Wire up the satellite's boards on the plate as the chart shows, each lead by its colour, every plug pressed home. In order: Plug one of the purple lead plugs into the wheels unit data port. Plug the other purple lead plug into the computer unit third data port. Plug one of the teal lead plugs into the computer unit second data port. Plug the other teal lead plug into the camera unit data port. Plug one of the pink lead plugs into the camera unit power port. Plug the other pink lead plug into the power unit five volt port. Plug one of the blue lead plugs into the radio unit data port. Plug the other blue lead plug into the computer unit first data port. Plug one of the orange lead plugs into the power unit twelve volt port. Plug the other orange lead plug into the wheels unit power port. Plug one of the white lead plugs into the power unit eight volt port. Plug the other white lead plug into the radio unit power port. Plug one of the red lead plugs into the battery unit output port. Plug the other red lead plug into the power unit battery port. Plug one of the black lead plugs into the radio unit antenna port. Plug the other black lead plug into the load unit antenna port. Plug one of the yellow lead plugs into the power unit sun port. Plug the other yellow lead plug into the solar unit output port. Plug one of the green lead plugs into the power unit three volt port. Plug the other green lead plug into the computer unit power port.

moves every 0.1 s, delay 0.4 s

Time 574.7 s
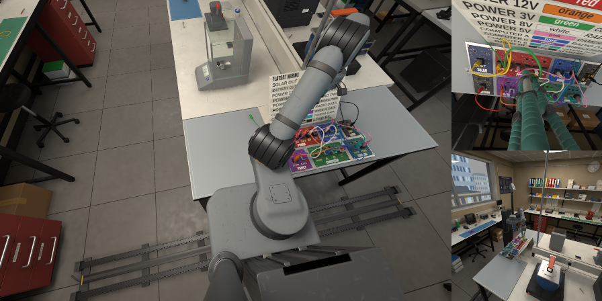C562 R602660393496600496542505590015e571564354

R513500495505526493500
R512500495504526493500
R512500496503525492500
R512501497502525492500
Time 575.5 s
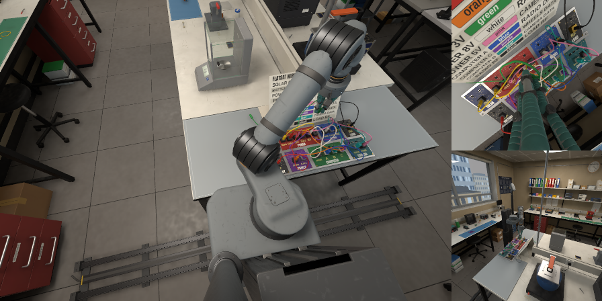C562 R614660389520598508593479530015e564561345

R510501497499526492500
R510508497498526492500
R509519496498525493500
R508538497498520494500
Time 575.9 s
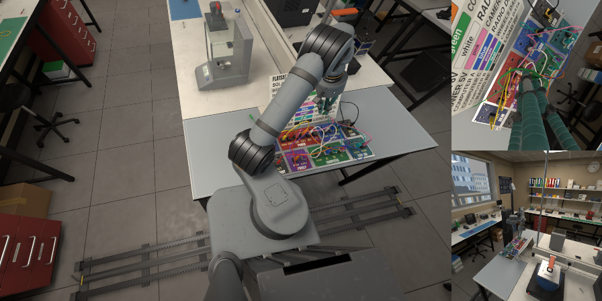C562 R619660387533594499594467492016e560564348

R506553498498514496500
R503554499499508497500e507543515
R500547500500504498500
R499535499
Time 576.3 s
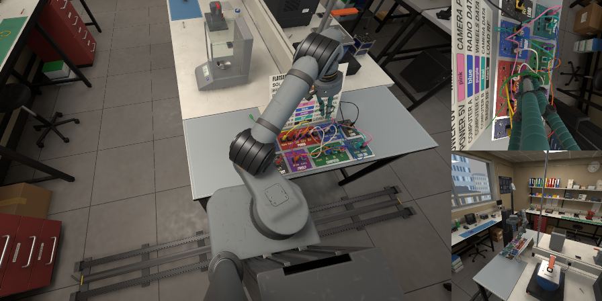C562 R623666386539590483581457460016e561573355

R499524500
R499513500
hold
R499501500
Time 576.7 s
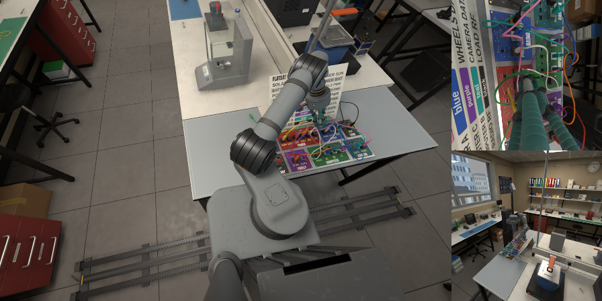C562 R624688385540588475574453452016e565591362

R500500500
hold
hold
hold
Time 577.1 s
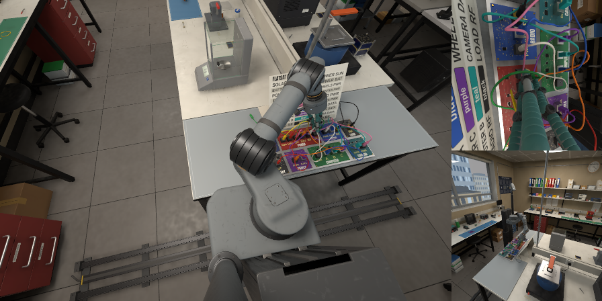C562 R624692385540588476574453452016e565595363

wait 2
R501501502
R501502504
R503502502
R505501498
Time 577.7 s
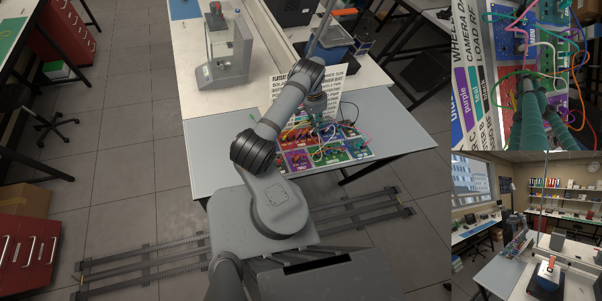C562 R624692385540589476574453452016e566595363

R505501496
R503502497
R501504499
R500504501
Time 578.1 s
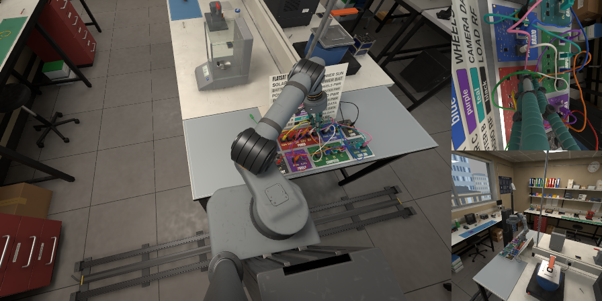C562 R625693386540588476574453452016e566596364

R499503504
R498501507
R498501508
R498501507
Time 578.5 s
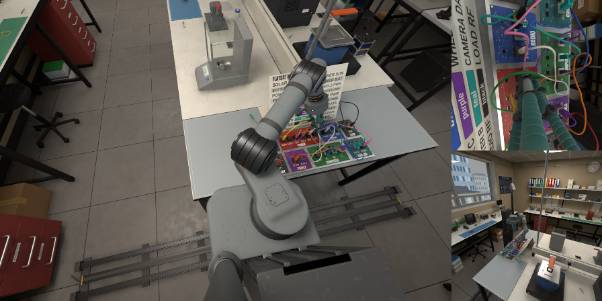C562 R626694385540589476574454452016e567596363

R498500501
R497499495
R498499494
R499499498
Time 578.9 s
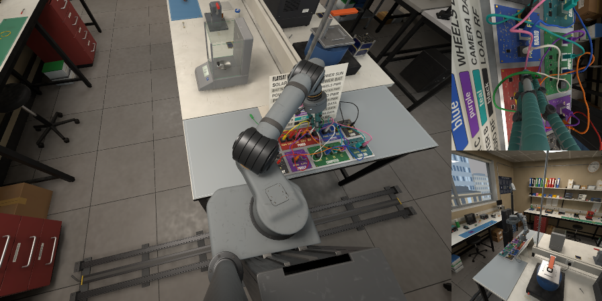C562 R625695388540588476574453452016e567598365

hold
hold
hold
hold
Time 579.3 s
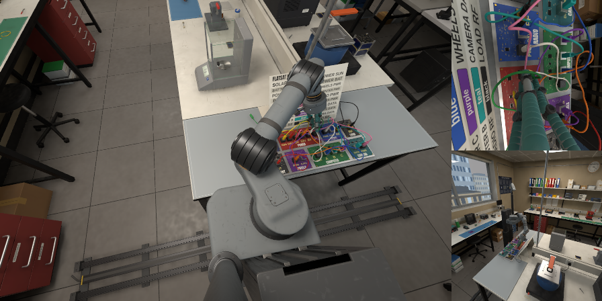C562 R624694387540589477574454452016e566597364

hold
hold
R501501499
hold
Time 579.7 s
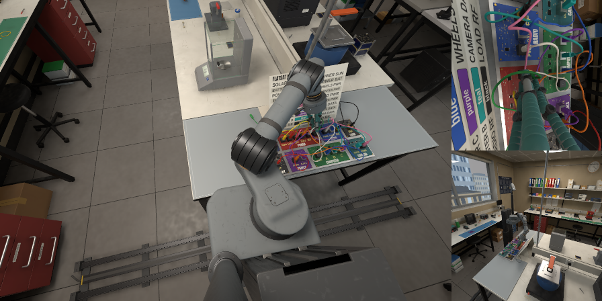C562 R624694387540589476574454452016e566597364

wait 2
R499500501500500500490
R499500501501500499500
R499502500
R500504499
R500505500
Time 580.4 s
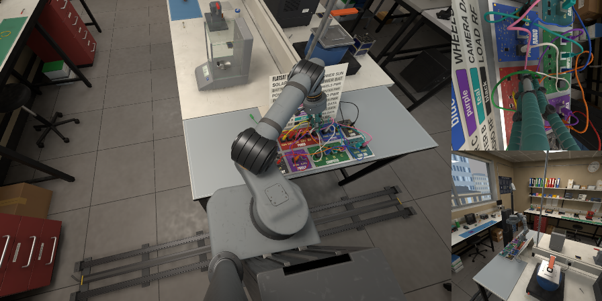C562 R624694387540589476574454452016e566597364

R500506500
R499507500
R499507500500500500500
R499509500
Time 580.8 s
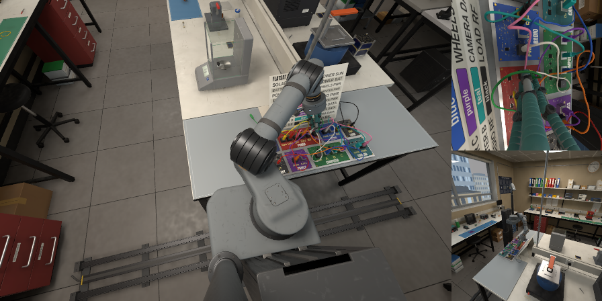C562 R624695387541588477574453451015e566597364

R499510500
R499511499
R499513499
hold
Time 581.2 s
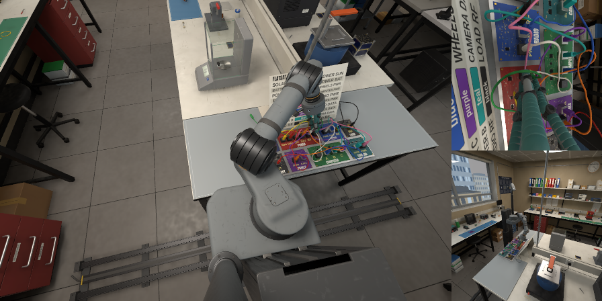C562 R624696387542588477573452451015e566598365

hold
hold
hold
R500504499
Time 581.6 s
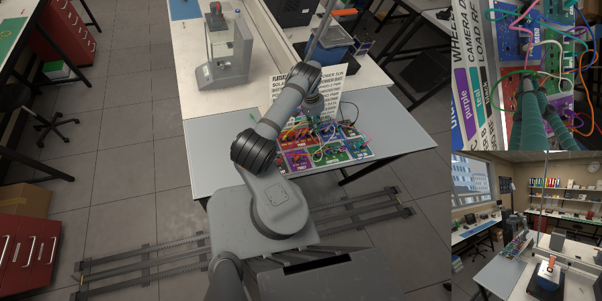C562 R624697387542588477573452452015e566599365

R500500500
R500499500
hold
hold
hold
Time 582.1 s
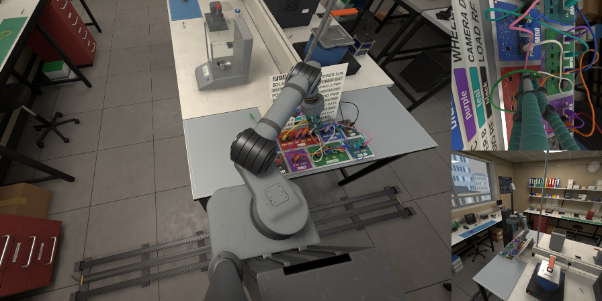C562 R624697387542588477573452452015e566599365

hold
hold
hold
hold
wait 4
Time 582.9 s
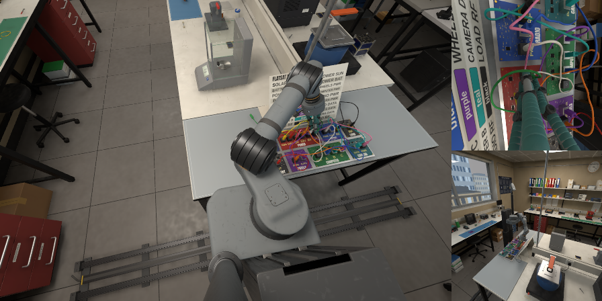C562 R624697387541588477574453451015e566599364

hold
hold
hold
R500499500500500500512
R500500500
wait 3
R500497500
R499493500
R499491500
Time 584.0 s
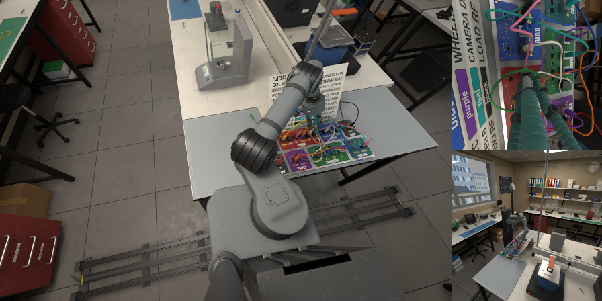C562 R624697387541588477574453451027e566599364

R499490501
R495487504
R489483507
R485479509
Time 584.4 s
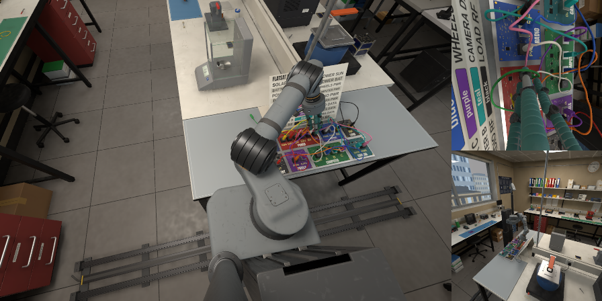C562 R624695387541588477574453451027e566598364

R484476509
R489469507
R494461504
R496452502e493475494
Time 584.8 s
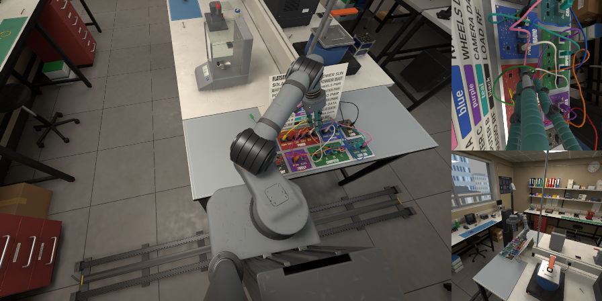C562 R622691388541588477574453451027e563593364

R495448503501501502500
R488458504504501507500
R482474505507501513500
R475492506510502518500
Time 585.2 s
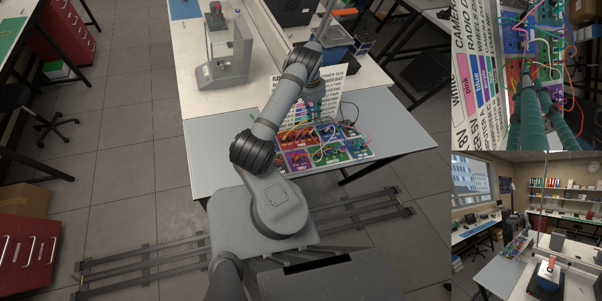C562 R616676391541588477574453451027e559584363

R470503507512503521500
R466508508513503522500
R465508509514503522500
R464508510515502522500
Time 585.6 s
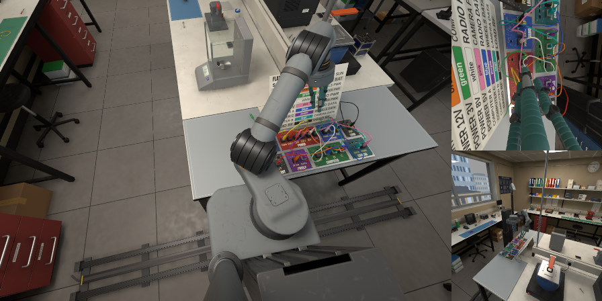C562 R611658393532593483578464448027e558572358

R465508509515502522500
R468508508513502519500
R472507508511502516500
R477506506509502513500
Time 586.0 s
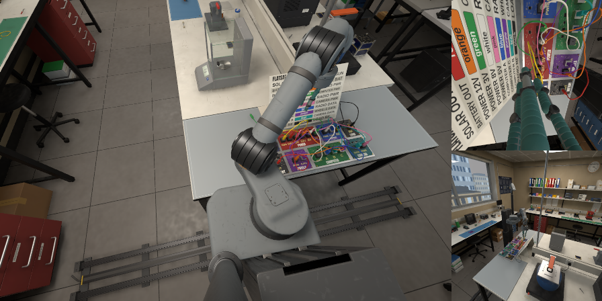C562 R596660396501600500582499442027e562568352

R484504504507501509500
R492502502
R497501501501500502500
hold
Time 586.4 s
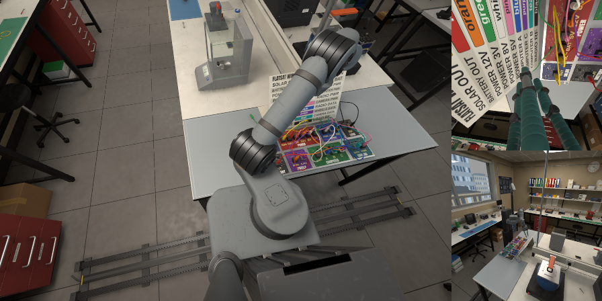C562 R582663400474595519576532443027e565568348

hold
R498502496502502503500
R495503493505503506500
R492503490507505509500
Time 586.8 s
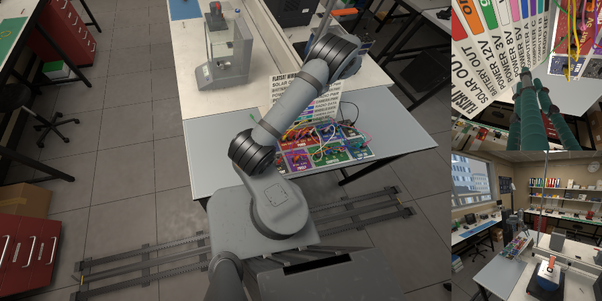C562 R578664401467591526572542445027e566569347

R489503488509508511500e504505480
R483502487512511513500
R477501488514513514500
R475502491515515513500
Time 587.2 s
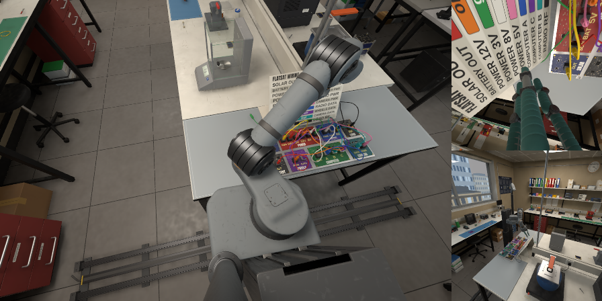C562 R577665400463588529569547445027e567569345

R473504494514517511500
R471506499513519509500
R469509504512520508500
R468517508511521505500
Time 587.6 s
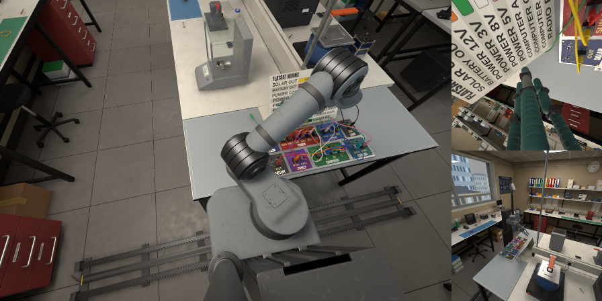C562 R571666395455576547553565445027e569571335

R470526512509521503500e481530506
R475540512505519502500
R482549511502515500500
R488548511500509500500
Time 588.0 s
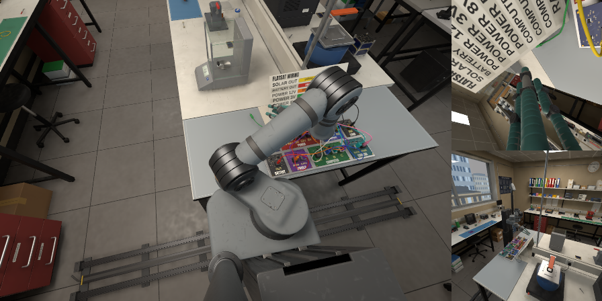C562 R558668394462554575524584452027e564576326

R493541510500505500500
R496531509500503499500
R498521507
R499511504
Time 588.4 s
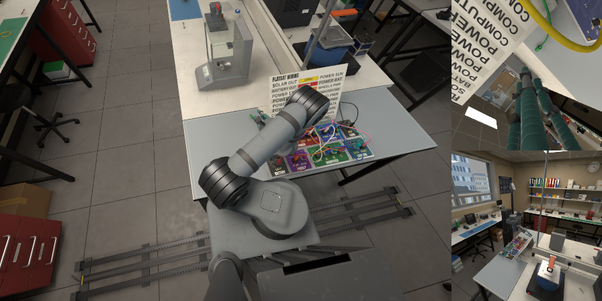C562 R547685399483545588508589455027e556594331

hold
hold
hold
hold
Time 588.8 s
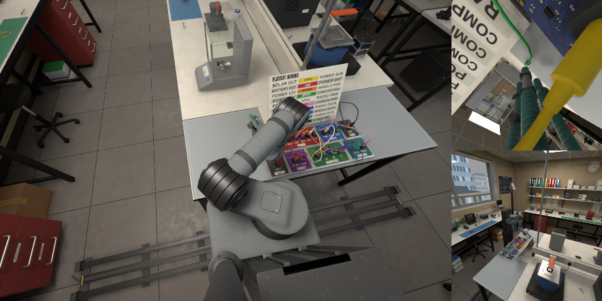C562 R545699402488545588506589455027e553608336

hold
R499504514
R499507527
R499509531
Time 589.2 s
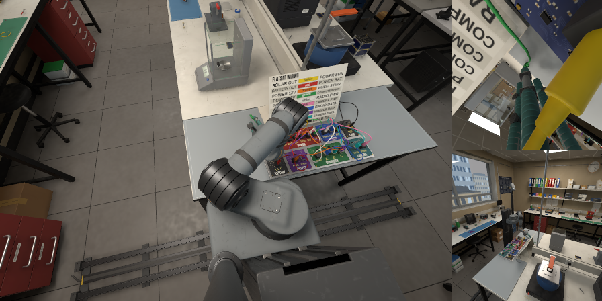C562 R545700403488545588506589455027e553609336

R499510527
R500508518
R500507509
R500506503
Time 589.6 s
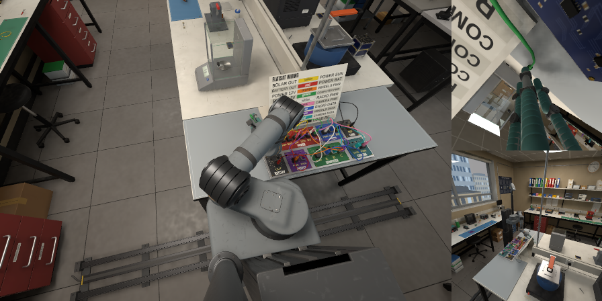C562 R544702410488545588507589455027e551610340

R500505501
R500504500
hold
hold
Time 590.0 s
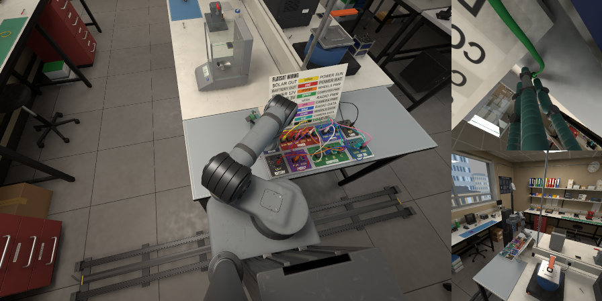C562 R544706417488545588506589455027e549614345

R500504501499501500483
hold
R499504501499500500500
R498503501
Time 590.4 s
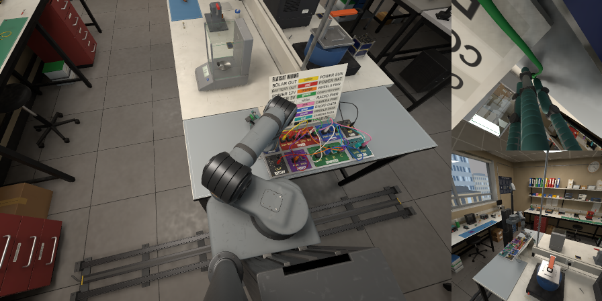C562 R544706417488545589506590456027e549616346

hold
hold
hold
hold
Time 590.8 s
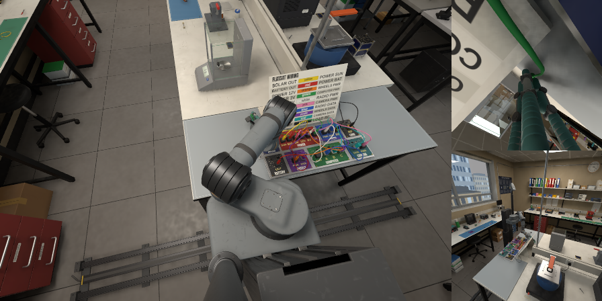C562 R544707417488545589506589456017e549616346

R499502500499500500504
hold
hold
hold
hold
